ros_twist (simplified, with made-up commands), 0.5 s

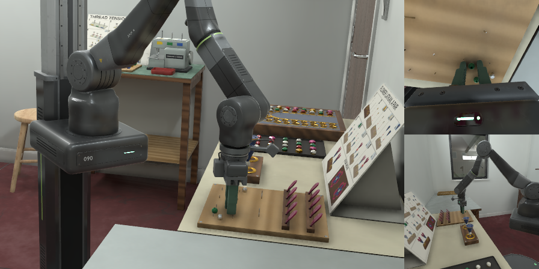R 610 83 14, 0 0 -100, 86 -50 0, 22. Base. Camera 1569 -739 538, -77 58 -27, 59 81 6

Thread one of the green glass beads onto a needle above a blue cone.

twist: {linear: {x: -0.001, y: 0.001, z: 0.000}, angular: {x: 0.00, y: 0.00, z: 0.00}}
gripper: {position: 0.000}
cmd_vel: {linear: {x: 0.000, y: 0.000}, angular: {z: 0.000}}
